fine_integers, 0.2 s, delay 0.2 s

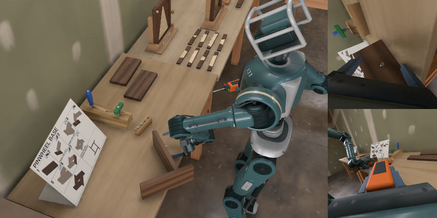R 212 -235 977, 72 69 -1, 69 -72 0, 42. L 428 192 856, 85 27 -45, -52 47 -71, 108. Base. Camera 1 1225 2240, 28 -65 -71, -92 -38 -2
21161,-23477,97651,-17846,-7138,-17692,4172,42783,19211,85612,-11781,16861,-3831,10795,0,0,0

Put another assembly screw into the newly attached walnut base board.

21155,-23467,97712,-17815,-7156,-17734,3166,42412,19005,85713,-11782,16859,-3847,11000,4,6,0
